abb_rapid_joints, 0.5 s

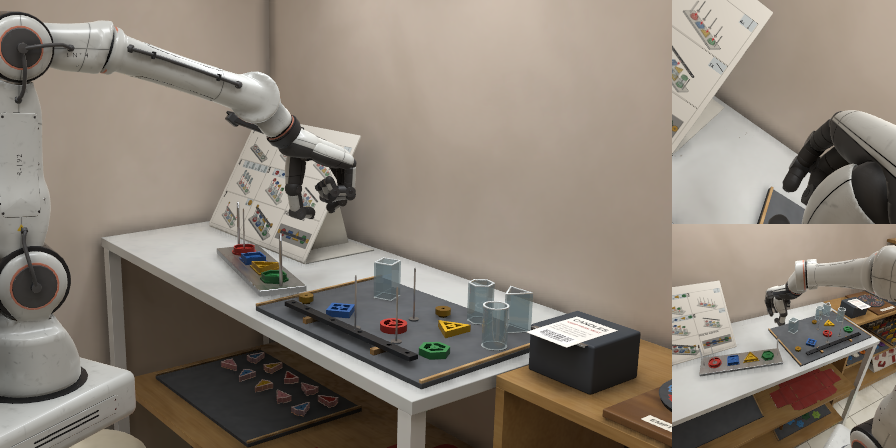R joints 27 -5 114 0 32 -18, 584 -228 945, 11 -3 -99, 91 -39 12, 15, tips 24 41 154, 25 92 157, 9 62 105, -14 57 94, -30 55 84. Torso joints 339. Base. Camera -880 -1125 1350, 84 49 -24, 51 -86 0
MoveAbsJ [27.3,-4.9,113.9,0.1,32.0,-18.0], vmax, fine, tool0;
g_MoveTo 14.8;
Set_thumb [24.4,41.1,154.5];
Set_index [24.9,92.2,156.6];
Set_middle [8.8,62.1,105.2];
Set_ring [-13.9,57.3,93.6];
Set_little [-29.9,55.1,84.4];
Set_torso [339.5];
Set_base [0.0,0.0,0.0];

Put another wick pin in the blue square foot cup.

MoveAbsJ [39.5,-1.0,109.4,0.3,34.3,-21.2], vmax, fine, tool0;
g_MoveTo 15.1;
Set_thumb [24.5,41.2,154.5];
Set_index [24.9,92.0,156.4];
Set_middle [8.8,62.2,105.4];
Set_ring [-14.1,58.0,92.9];
Set_little [-29.4,55.2,84.4];
Set_base [0.0,-0.1,0.0];
